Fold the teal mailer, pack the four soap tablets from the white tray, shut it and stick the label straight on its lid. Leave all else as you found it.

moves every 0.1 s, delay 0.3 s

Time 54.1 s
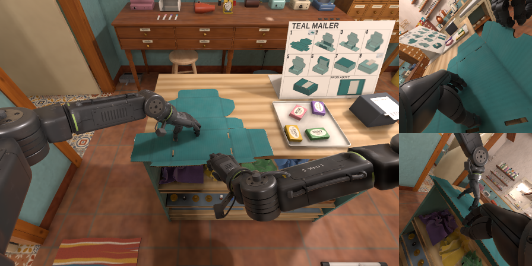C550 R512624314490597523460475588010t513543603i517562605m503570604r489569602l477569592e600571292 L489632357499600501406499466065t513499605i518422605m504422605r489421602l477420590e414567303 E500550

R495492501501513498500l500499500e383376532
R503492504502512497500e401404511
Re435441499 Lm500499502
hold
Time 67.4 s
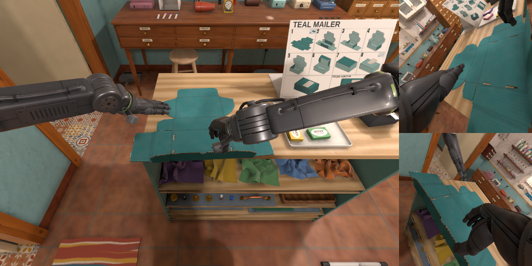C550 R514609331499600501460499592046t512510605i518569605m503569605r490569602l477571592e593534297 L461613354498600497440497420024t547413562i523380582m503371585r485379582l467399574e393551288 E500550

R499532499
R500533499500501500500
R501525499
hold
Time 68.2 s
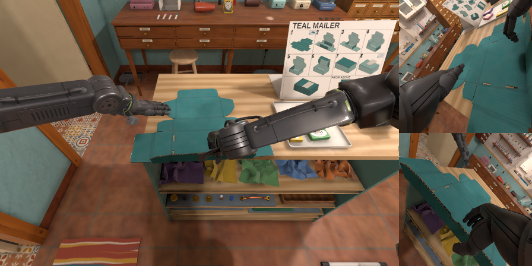C550 R512623331501600496477504597046t512510605i518569605m503569605r490570602l477571592e585543303 L461615354498600497440497420024t547413562i523380582m503371585r485379582l467399574e393551288 E500550

Rt500504500i500497500m500497500r500497500l500499500
Rt500506500i500495500m500495500r500495500l500497500
Ri500495500m500495500r500495500
Rt500504500i500495500m500495500r500495500l500497499
Rt500504500i500495500m500495500r500495500l500497499
Rt500504500i500495500m500495500r500495500l500496500
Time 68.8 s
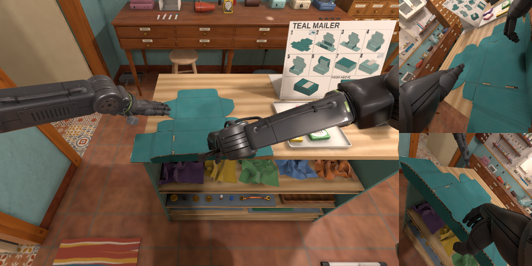C550 R512623331501600497477503597041t512513605i518566605m503566605r490567602l477570592e585544303 L461615354498600497440497420024t547413562i523380582m503371585r485379582l467399574e393551288 E500550

Rt500504500i500495500m500495500r500494500l500494500
Rt500505500i500495500m500495500r500494500
Rt500505500i500495500m500495500r500494500l500495500
Rt500505500i500495500m500495500r500494500l500495500
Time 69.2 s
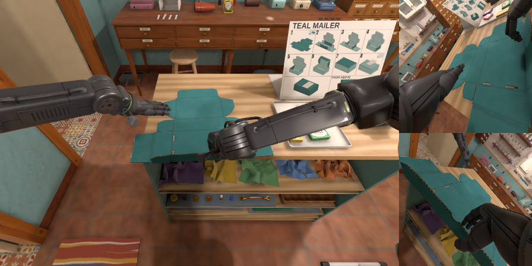C550 R512623331501600497477503597029t512518605i518560605m503560605r490561602l477565591e585544304 L461615354498600497440497420024t547413562i523380582m503371585r485379582l467399574e393551288 E500550

Rt500505500i500495500m500495500r500494500l500495500
Rt500505500i500495500m500495500r500494500l500495500
Rt500505500i500495500m500495500r500494500l500495500
Rt500505500i500495500m500495500r500494500l500495500
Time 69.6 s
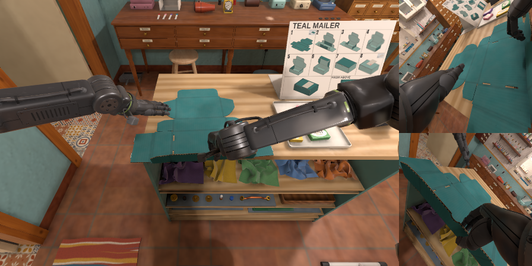C550 R512623331501600497477503597019t513523605i518554605m503555605r490554602l477559592e585544304 L461615354498600497440497420024t547413562i523380582m503371585r485379582l467399574e393551288 E500550

Rt500505500i500495500m500495500r500495499l500495500
Rt500506500i500494500m500495500l500495500
Rt500502499i500498499m500500499r500497500l500494500
Rt502519491i499490495m500497497l500493500
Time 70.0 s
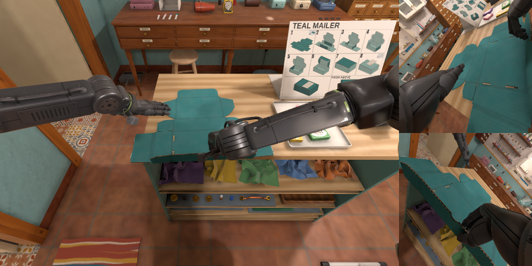C550 R512623331501600497477503597005t513530605i518548606m503547605r490545603l477552592e585544304 L461615354498600497440497420024t547413562i523380582m503371585r485379582l467399574e393551288 E500550

Rt505535479i498481489m501492495r500498500
Rt507542468i498475483m501489494
Rt506540471i498474484r501493496
Rm501489494
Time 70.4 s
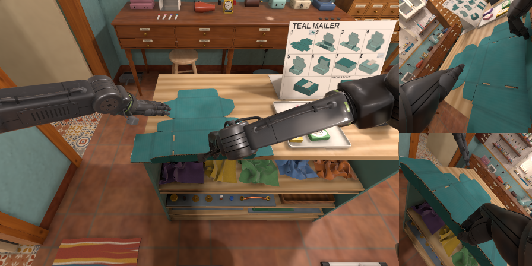C550 R512623331501600497477503597000t513532605i518545606m503544604r490541602l477545592e585544304 L461615354498600497440497420024t547413562i523380582m503371585r485379582l467399574e393551288 E500550

hold
hold
hold
R502499499
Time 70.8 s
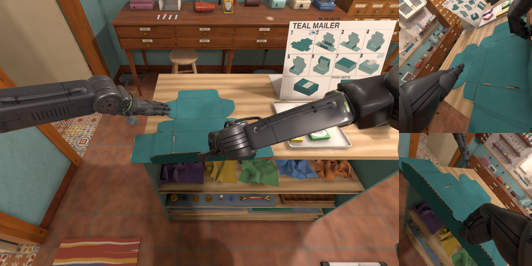C550 R512623331501600497477503597000t513535603i517546605m502543603r489541602l477542592e585544303 L461615354498600497440497420024t547413562i523380582m503371585r485379582l467399574e393551288 E500550

hold
R502499499
hold
hold
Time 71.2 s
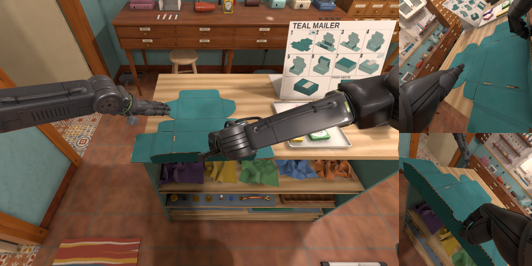C550 R512623331501600497477503597000t513535603i517546605m501543603r489540602l477542592e585544303 L461615354498600497440497420024t547413562i523380582m503371585r485379582l467399574e393551288 E500550

R501499503500497500500e498496500
R500499507500494500500 L497500498
R500499511500491500500 L479505495502496499500
R499499512500489500500t505538472i498473484m503489494 L458510491504491498500
R498499512500488500500 L440515487506487497500
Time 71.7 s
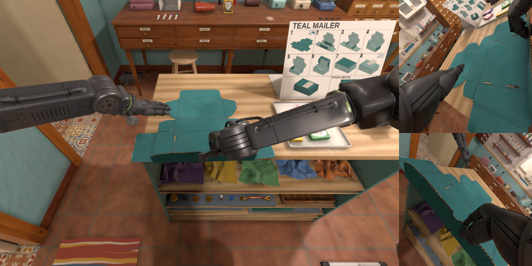C550 R513623331501600497477503597000t513535603i517546605m501543603r489540602l477542592e585543303 L461615354498600497440497420024t547413562i523380582m503371585r485379582l467399574e393551288 E500550

R497499512500487500500 L431516485507486497500
R498499512500487500500 L428518484507486497500
R499499512500487500500 L427518484507485497500
R499500513500488500500t503537473i498471482m501490494r501497499 L428518484507485497500
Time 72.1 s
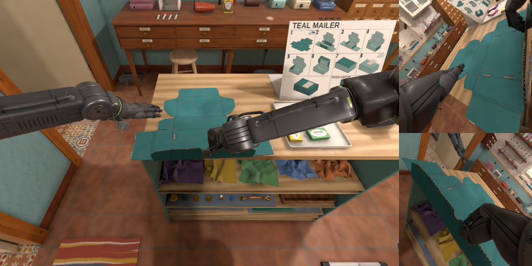C550 R512623334501600497468503595000t514536603i517546605m502542603r489539601l477542592e585542303 L454616353500600499444499417024t547413562i523380582m503371585r485379582l467399574e387553281 E500550

R499499513500487500500 L431518485507486497500
R497499516500485500500t502537473r501499500 L446519494506494497500
R496499519500483500500e495499502 L464520504504502498500
R496500521500481500500e494503503 L479520513502508499500
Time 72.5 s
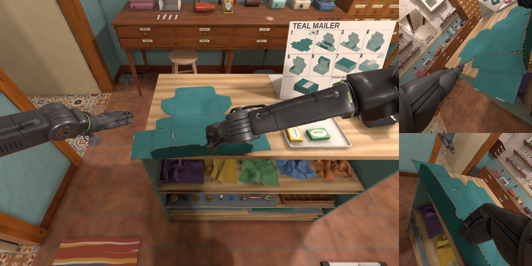C550 R512623338502600497455504589000t515536603i518547606m503542603r490537600l477542592e586541303 L432622349503600507458508410024t547413562i523380582m503371585r485379582l467399574e378556266 E500550

R496500523500480501500m499491494r500498499e495507503 L486519517502510500500e508501520
R496499520501483501500e496508503 L492513514502508500500
R496499515501486501500t500536474m499491495e495506503 L495506509
Rt499536474r500501500e497505502
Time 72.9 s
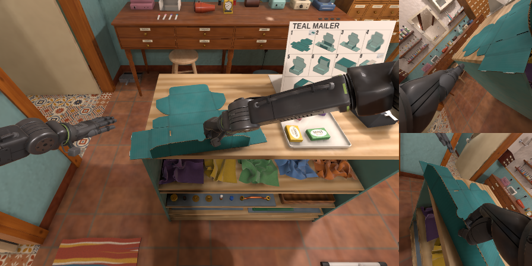C550 R511623344503600497442504581000t516536603i517547606m505542604r491537601l477542592e584540304 L416628348506599513463514408024t547413562i523380582m503371585r485379582l467399574e376557260 E500550

hold
R500499500m501492495r500499500
hold
Rt498535475
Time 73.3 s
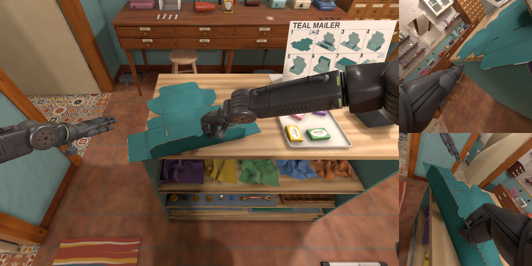C550 R509623349503600497428504570000t516537603i517547606m504541603r490535600l477542592e583541304 L413632351507599514456516412024t547413562i523380582m503371585r485379582l467399574e377557264 E500550

Ri498471482m498492495r500502501
Rr499504501
hold
Rm497491495r500499499
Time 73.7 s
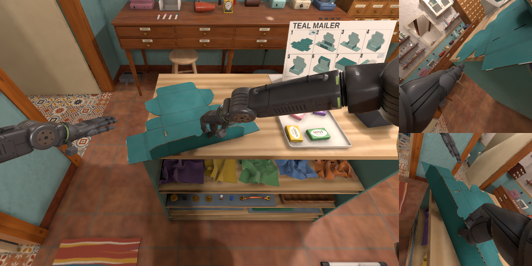C550 R509623350503600498427503568000t517536603i517546606m507542604r490535600l477542592e583542304 L413632352507599514456516412024t547413562i523380582m503371585r485379582l467399574e377557264 E500550

Rt496535475r501496498 L502498498
hold
hold
Rm498491494r500500501
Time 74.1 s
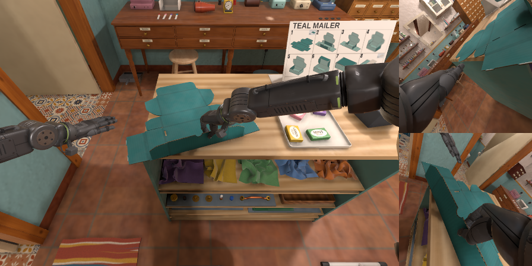C550 R509623350503600498427503568000t517536603i518546606m507542604r490537600l477542592e583542304 L413632352507599514456516412024t547413562i523380582m503371585r485379582l467399574e377557264 E500550

hold
hold
Ri498470481r500501500
Rt497519491i499484493m502496498
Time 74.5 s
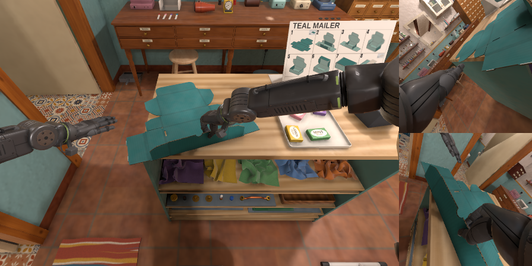C550 R509623350503600498427503568000t516537603i517547606m503541603r490536600l477542592e583542304 L413632352507599514456516412024t547413562i523380582m503371585r485379582l467399574e377557264 E500550

Rt501500500i500499500m500499500r500499500
Rt500499500i500501500m499501500r500501500l500501500
Rt500499499i501502499m499501499l500502500
Rt499499499i500502499m499502499r500503500l500503500
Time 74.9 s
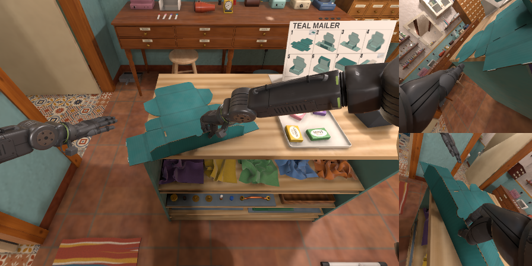C550 R509623350503600498427503568000t516536603i517547606m503541603r490537601l477542592e583542304 L413632352507599514456516412024t547413562i523380582m503371585r485379582l467399574e377557264 E500550

Rt499499500i500502500m499503500r500503500l500504500
Rt498491501i500508500m499511502r499513501l500510500
R501499498t497483501i500512500m500516502r499520502l499516500
Rt497481501i500515500m501516502r498524502l500520500
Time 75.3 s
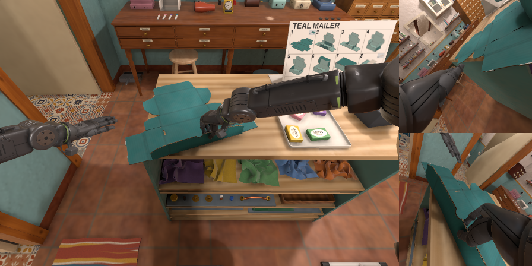C550 R509623350503600498427504568000t517533603i517550605m502542602r490538601l477544592e583542304 L413632352507599514456516412024t547413562i523380582m503371585r485379582l467399574e377557264 E500550

Rt498485500i500512500m500514501r500515501l500515500
Rt499492500m502510501r501511500l501509500
Rm502506500l500505500
hold
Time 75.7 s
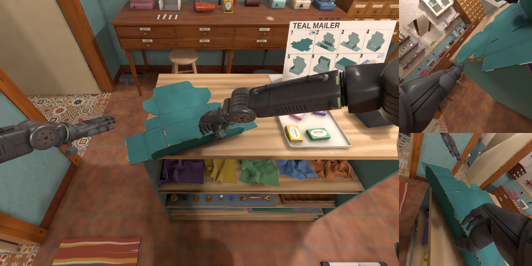C550 R509623350503600498427504568034t514516604i517564606m501560605r489561603l476564592e583542304 L413632352507599514456516412024t547413562i523380582m503371585r485379582l467399574e377557264 E500550

Rl500501500
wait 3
R502478498501500502500
R500459497503500503500 L501501500
R485457496e498479497 L501508502501502500500
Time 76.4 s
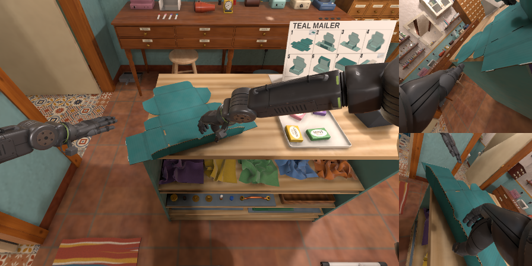C550 R509623350503600498427504568046t513510604i517569606m503568605r490568603l477571592e583542304 L413632352507599514456516412024t547413562i523380582m503371585r485379582l467399574e377557264 E500550

R465470496503500503500e480488506 L501516506503504499500
R449486498502500503500e463498514 L500524509504506498500
R443495500502500503500e459503515 L499527510504506498500
R456498499 L499521508
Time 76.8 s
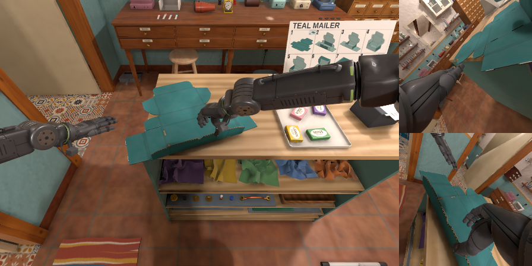C550 R507613350500600500427500568046t513510604i517569606m503568605r490568603l477571592e585538303 L413633352507599514455516412024t547413562i523380582m503371585r485379582l467399574e377557264 E500550

L500512503
L501504500502501500500
R498498498
L501499499
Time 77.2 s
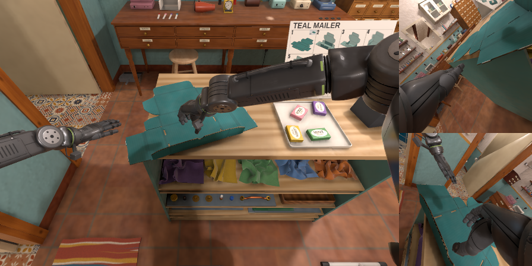C550 R492611350498600501427498568046t513510604i517569606m503568605r490568603l477571592e575537306 L414641355510598517450520415024t547413562i523380582m503371585r485379582l467399574e380564266 E500550

hold
hold
hold
L502498499500500500500
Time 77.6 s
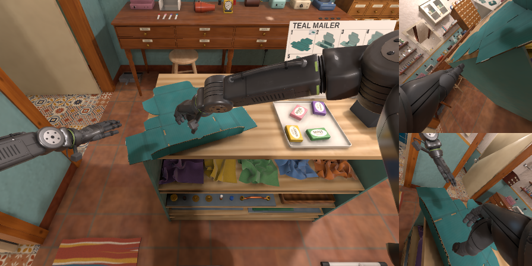C550 R490611350497600502427497568046t513510604i517569606m503568605r490568603l477571592e572537307 L413641356510598518450521416024t547413562i523380582m503371585r485379582l467399574e379566267 E500550

R500501501501502500500 L504501509499499500500
R495504506501507500500 L509505528499497500500
R491507510500511500500 L513510547498494501500
R489509514500515500500 L516513559498493502500e540515554
R488509515500516500500 L517513564497492502500e550518558
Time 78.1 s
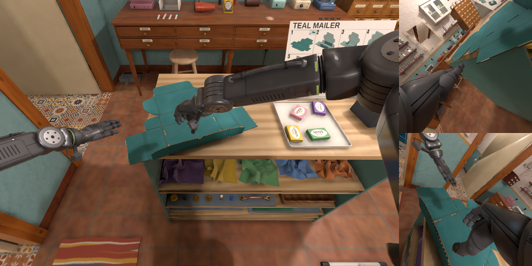C550 R490611350497600502427497568046t513510604i517569606m503568605r490568603l477571592e572537307 L413641356511598518450521416024t547413562i523380582m503371585r485379582l467399574e380566267 E500550

R488509515501516500500 L517513566498492502500e560522557
R489514511501514500500 L518512558498492502500e562524549
R493525507 L518512543e556522539
R497536503e492536503 L518512529500495502500e546518526
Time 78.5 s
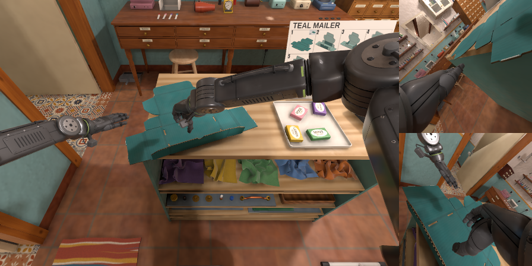C550 R487614354498600502436497577046t513510604i517569606m503568605r490568603l477571592e568540309 L417645371509598515455518412024t547413562i523380582m503371585r485379582l467399574e390570281 E500550

R499543500 L518511520501496501500
R501541498 L518509515501496501500
R501532499 L519506512
R501523498 L520502511
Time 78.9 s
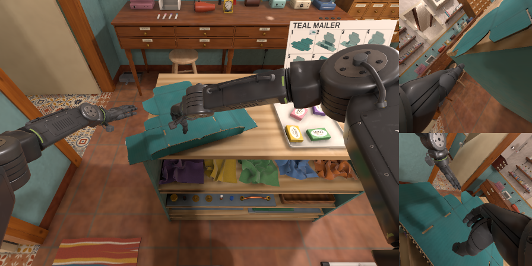C550 R484620357499600503446497584046t513510604i517569606m503568605r490568603l477571592e562546310 L422649387507599514461515409024t547413562i523380582m503371585r485379582l467399574e406577293 E500550

R501517498 L520500509
R501513498 L517499507
hold
L506499502
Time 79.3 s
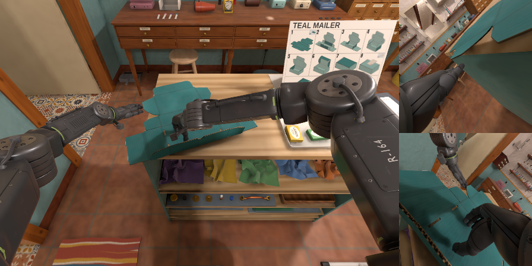C550 R484631357499600503446497584046t513510604i517569606m503568605r490568603l477571592e561555310 L427652391506599514464516408024t547413562i523380582m503371585r485379582l467399574e415580297 E500550

hold
R501509500
R501509500t501499501
R501509500501500501500 L501499499
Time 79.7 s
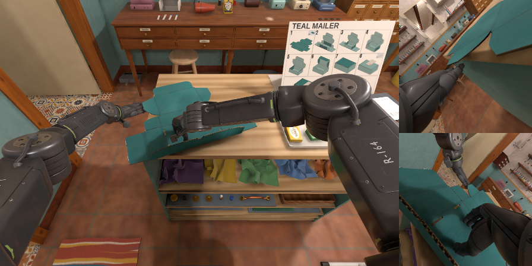C550 R484632357499600503446497584044t512511604i517569606m503568605r490568603l477571592e560557311 L431652394506599515464516408024t547413562i523380582m503371585r485379582l467399574e420581300 E500550

hold
hold
Rt502499502
hold
